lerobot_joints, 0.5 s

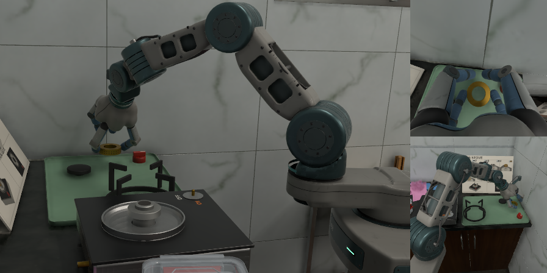R joints 2 25 37 86 31 19 159, 661 -407 85, 23 -66 -72, -84 24 -49, 54, tips 0 -22 158, 23 0 158, 0 51 158, -52 0 158. Torso joints 554. Base. Camera 558 975 453, -11 -96 -26, -99 10 5
{"j1.pos": 1.8, "j2.pos": 24.8, "j3.pos": 36.9, "j4.pos": 86.2, "j5.pos": 30.6, "j6.pos": 19.1, "j7.pos": 158.7, "grip.pos": 34, "thumb_x.pos": 0.0, "thumb_y.pos": -22.1, "thumb_z.pos": 157.7, "index_x.pos": 22.6, "index_y.pos": 0.0, "index_z.pos": 157.7, "middle_x.pos": 0.0, "middle_y.pos": 51.4, "middle_z.pos": 157.7, "ring_x.pos": -51.6, "ring_y.pos": 0.0, "ring_z.pos": 157.7, "t1.pos": 554.0, "forward.pos": 0.0, "left.pos": 0.0, "turn_left.pos": 0.0}

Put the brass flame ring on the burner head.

{"j1.pos": -5.8, "j2.pos": 28.5, "j3.pos": 15.3, "j4.pos": 106.6, "j5.pos": 24.1, "j6.pos": 18.1, "j7.pos": 153.3, "grip.pos": 24, "thumb_x.pos": 0.0, "thumb_y.pos": -22.6, "thumb_z.pos": 157.7, "index_x.pos": 22.5, "index_y.pos": 0.0, "index_z.pos": 157.7, "middle_x.pos": 0.0, "middle_y.pos": 44.6, "middle_z.pos": 157.6, "ring_x.pos": -45.6, "ring_y.pos": 0.0, "ring_z.pos": 157.5, "t1.pos": 554.0, "forward.pos": 0.2, "left.pos": 0.0, "turn_left.pos": 0.0}
